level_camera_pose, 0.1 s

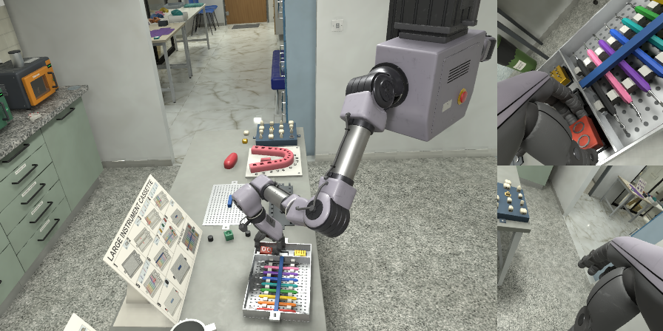R 640 614 1892, 0 100 0, -66 0 75, 96, tips 15 -12 123, 26 105 124, 5 106 125, -16 106 122, -40 102 103. L -8 919 1006, -22 97 12, -96 -24 13, 36, tips 14 -20 124, 23 -71 125, 5 -72 125, -12 -43 56, -28 -40 51. Base. Camera 946, -4 50 87, 100 8 0
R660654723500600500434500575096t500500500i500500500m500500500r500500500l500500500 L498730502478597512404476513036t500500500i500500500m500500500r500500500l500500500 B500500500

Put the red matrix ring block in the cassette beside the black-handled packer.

L498730501477597511404476513022t500498500i500502500m500502500
